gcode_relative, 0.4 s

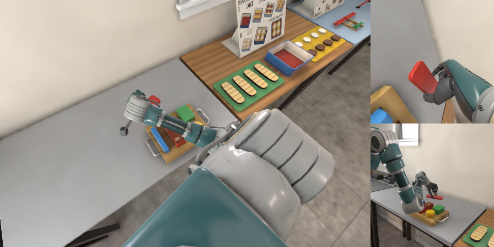R 519 -200 82, 6 -48 -88, 99 12 0, 36, tips 15 11 124, 15 78 125, 6 44 63, -10 41 57, -22 41 51. Base. Camera 99 -48 687, 33 -33 -88, -70 -71 0

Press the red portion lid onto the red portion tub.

G91 G1 X-32.3 Y-2.6 Z19.4 A-0.1 B-0.1 C16.3 S20.0
